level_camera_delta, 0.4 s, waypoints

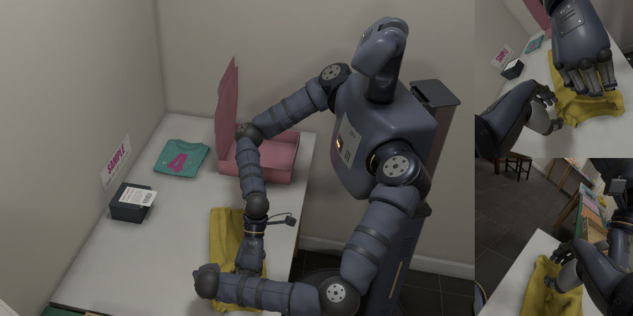R 58 1182 890, 9 100 -3, -26 0 -97, 34, tips 15 22 124, 21 71 125, 4 71 125, -12 72 122, -28 73 109. L -59 1191 858, 8 100 6, 19 5 -98, 34, tips 15 -22 124, 21 -71 125, 4 -72 125, -13 -72 121, -28 -74 110. Base. Camera 1264, 0 63 77, 100 0 0

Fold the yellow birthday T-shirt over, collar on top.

R502545469500488500499t500500500i500500499m500500500r500500500l500500500 L499536507495511500499t500500500i500500500m500500500r500500500l500500500 B500500500
